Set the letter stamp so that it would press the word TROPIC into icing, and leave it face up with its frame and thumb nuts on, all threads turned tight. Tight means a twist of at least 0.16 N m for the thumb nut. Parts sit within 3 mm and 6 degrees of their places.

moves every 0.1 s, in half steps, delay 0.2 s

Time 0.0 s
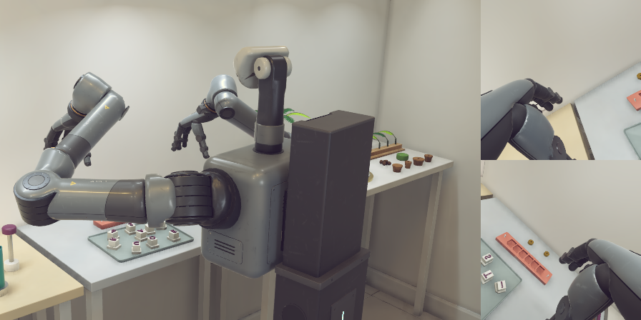C517 R469626693500600501422499562096t517487622i529606624m506607625r482607621e558634696 L396621640501600500578499437096t517513622i529394623m506393625r482393621e405612542

hold
R500494500 L500494500
R500482500e500482500 L500482500e500482500
R500466500e500464500 L500466500e500464500
R501452498e499456502 L501452498e500456500
R501450498e496456502 L501450498e501458503
R500456500e497460501 L500456500e499460502
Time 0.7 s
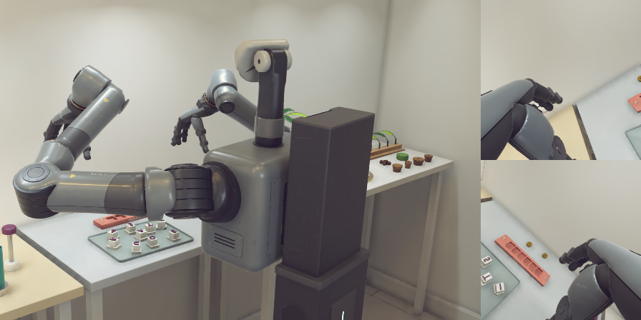C517 R469621693500600500422499562096t517487622i529606624m506607625r482607621e558630696 L396615640501600500578499437096t517513622i529394623m506393625r482393621e405608543

R499462502e500462500 L500462500e500460500
R500462500e501462498 L500462500e500462500
R501468498e507462497 L500466500e499462497
R501480498e507474497 L500480500e500474496
hold
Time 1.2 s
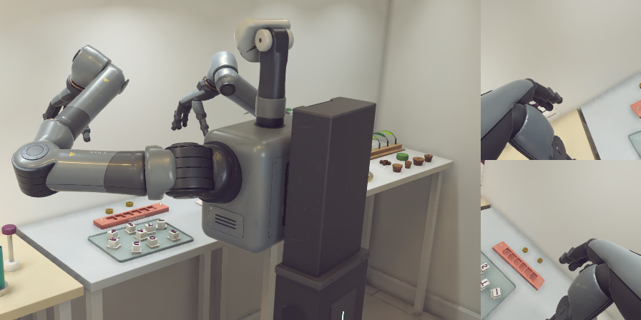C517 R469609693500600501422499562096t517487622i529606624m506607625r482607621e557619696 L396603640501600500578499437096t517513622i529394623m506393625r482393621e405597543

L500502500
R499500502
hold
hold
B501500494
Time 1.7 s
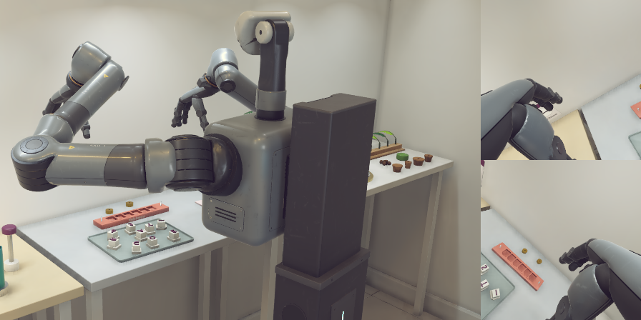C517 R469608693500600501422499562096t517487622i529606624m506607625r482607621e558616696 L396602640501600500578499437096t517513622i529394623m506393625r482393621e405593542

R500500500 B505500480
L501500503 B509500461
R501502505 B513499446
L502502508 B515499437
R504502504 B515499437
